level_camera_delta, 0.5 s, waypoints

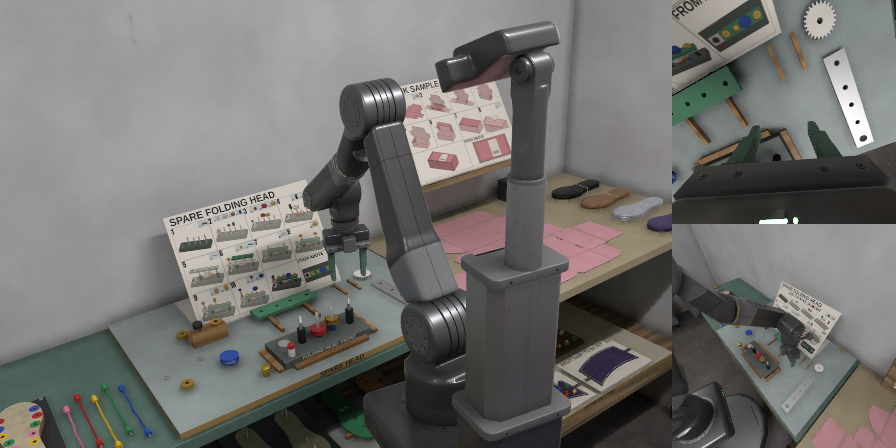R -22 781 1511, 0 100 -1, 98 0 22, 66. Base. Camera 1699, -3 39 92, 100 7 0

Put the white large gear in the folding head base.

R536540654501559500500 B500500500
